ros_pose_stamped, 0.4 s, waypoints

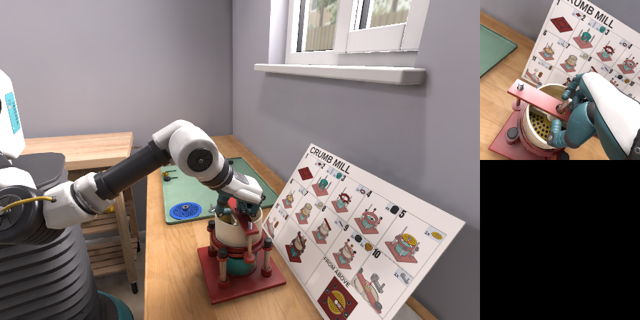R 551 -510 159, 5 23 -97, 99 -15 1, 24, tips 17 20 107, 17 73 108, 6 44 68, -10 40 61, -22 40 54. Base. Camera 304 -959 490, 45 82 -36, 88 -48 1
pose: {position: {x: 0.5507, y: -0.5100, z: 0.1592}, orientation: {x: -0.752, y: -0.649, z: -0.092, w: 0.071}}
gripper: {position: 0.0241}
thumb: {thumb_x: 0.0166, thumb_y: 0.0196, thumb_z: 0.1066}
index: {index_x: 0.0167, index_y: 0.0733, index_z: 0.1078}
middle: {middle_x: 0.0063, middle_y: 0.0441, middle_z: 0.0682}
ring: {ring_x: -0.0096, ring_y: 0.0402, ring_z: 0.0606}
little: {little_x: -0.0218, little_y: 0.0399, little_z: 0.0541}
base: {forward: 0.0000, left: 0.0000, turn_left: 0.000}

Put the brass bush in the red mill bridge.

pose: {position: {x: 0.5503, y: -0.5101, z: 0.2037}, orientation: {x: -0.752, y: -0.649, z: -0.092, w: 0.071}}
gripper: {position: 0.0224}
thumb: {thumb_x: 0.0169, thumb_y: 0.0209, thumb_z: 0.1066}
index: {index_x: 0.0168, index_y: 0.0728, index_z: 0.1078}
middle: {middle_x: 0.0063, middle_y: 0.0441, middle_z: 0.0737}
ring: {ring_x: -0.0096, ring_y: 0.0401, ring_z: 0.0648}
little: {little_x: -0.0210, little_y: 0.0390, little_z: 0.0589}
base: {forward: 0.0001, left: -0.0001, turn_left: 0.000}
